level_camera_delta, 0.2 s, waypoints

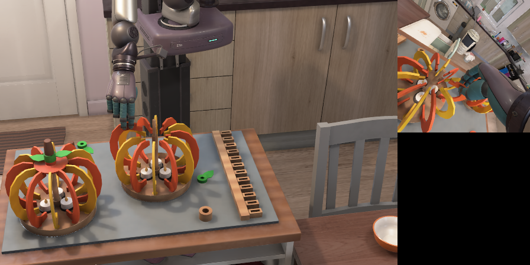R -181 871 1349, -3 99 -13, 4 -13 -99, 2, tips 16 42 124, 22 58 125, 4 58 127, -10 40 66, -22 39 59. Base. Camera 1076, 1 56 83, 100 -1 0

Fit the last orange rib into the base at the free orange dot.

R500506501500500500498t500508497i500496498m500496499r500500500l500500500 B499500500
